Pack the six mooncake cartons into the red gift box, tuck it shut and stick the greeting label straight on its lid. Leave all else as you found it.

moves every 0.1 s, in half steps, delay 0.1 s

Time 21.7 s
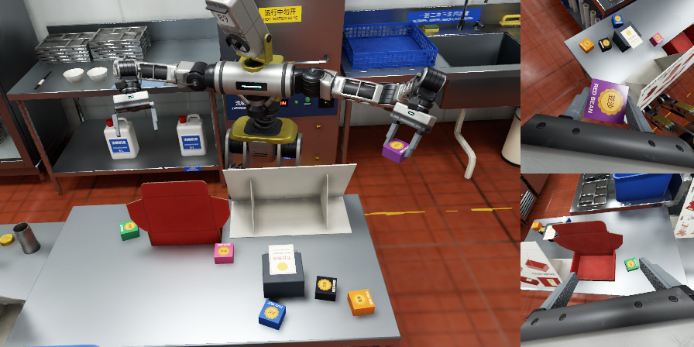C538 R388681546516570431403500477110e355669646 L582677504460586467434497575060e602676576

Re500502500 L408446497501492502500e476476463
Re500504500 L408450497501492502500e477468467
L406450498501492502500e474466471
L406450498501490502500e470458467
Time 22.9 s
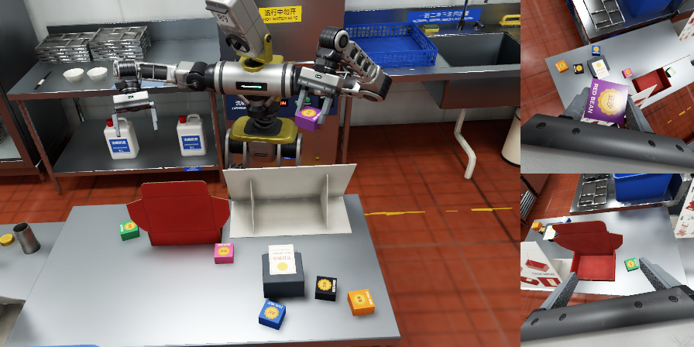C538 R388681546516570431403500477110e355669646 L517648503469586459416496554060e575650555

L395486503500482500500
L395492503497480499500
L398500504497480499500
L399510505498480501500
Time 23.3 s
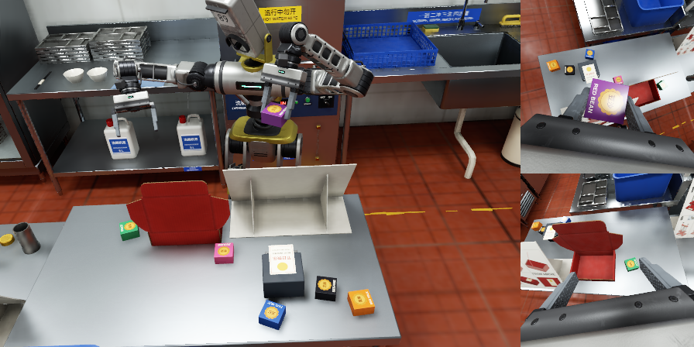C538 R388681546516570431403500477110e355669646 L494646504476586455409497542060e557643550

L399520505498480501500
L402530506499480498500
L409542506499480498500
L413552506497480499500
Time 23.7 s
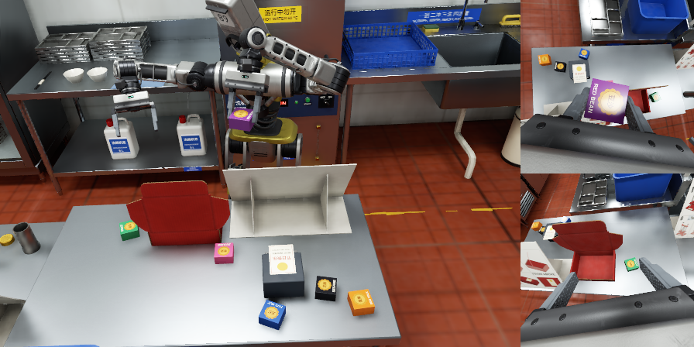C538 R388681546516570431403500477110e355669646 L474650505483586451404497529060e543641549

L421564506497482499500
L428574506499484498500
L436580503500484500500
L443586503500486500500
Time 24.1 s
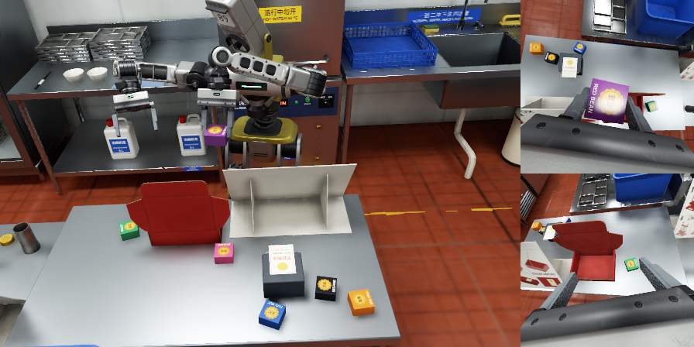C538 R388681546516570431403500477110e355669646 L456664506491585449401499514060e527644548

L451592505499488498500
L458596505499490498500
L464598504498492501500
L472600504498494501500
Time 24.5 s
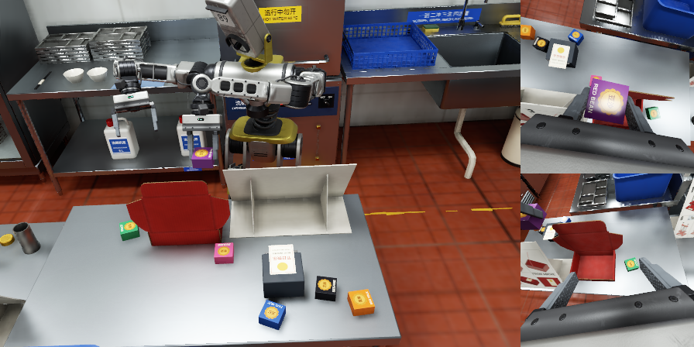C538 R388681546516570431403500477110e355669646 L445685507497585448400500504060e516653547

L476602503500494500500
L479602504500494500500
L482604502499496498500
L487604501
